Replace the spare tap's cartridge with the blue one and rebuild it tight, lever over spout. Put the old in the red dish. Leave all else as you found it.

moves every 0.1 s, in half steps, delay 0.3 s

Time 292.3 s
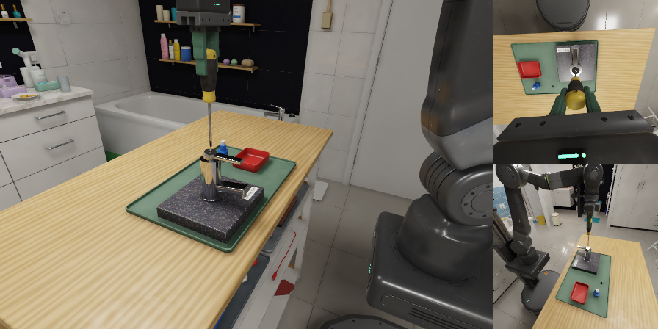C528 R481522390500600500440500420031e569460362

R502498501500620500500
R503500499500620500500
R503504499500610500500
R503510499502568501500
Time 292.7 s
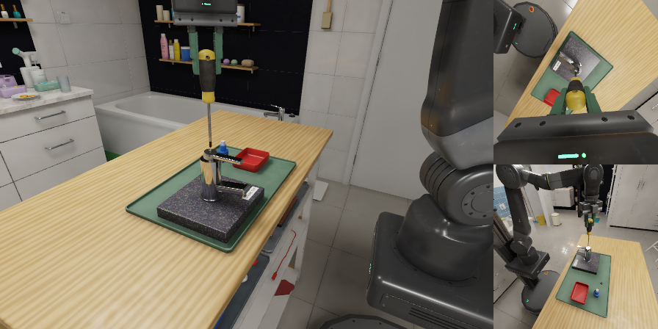C528 R480522390500600500401500485031e569460362

R503514499502518501500
R503508499500456500500
R503504499500406500500
R503502499500384500500
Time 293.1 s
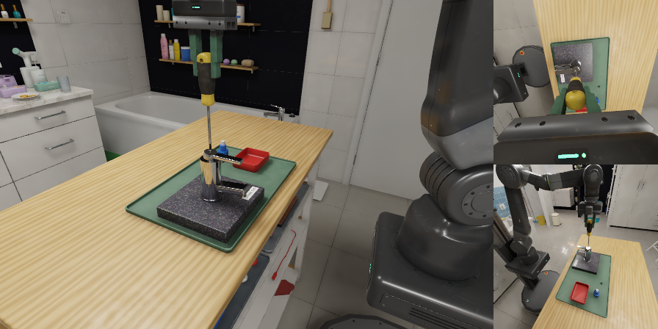C528 R480524390500600500411500546031e569460362

R503502499500380500500
R503502499501380498500
R503502499501380498500
R502502501500378500500
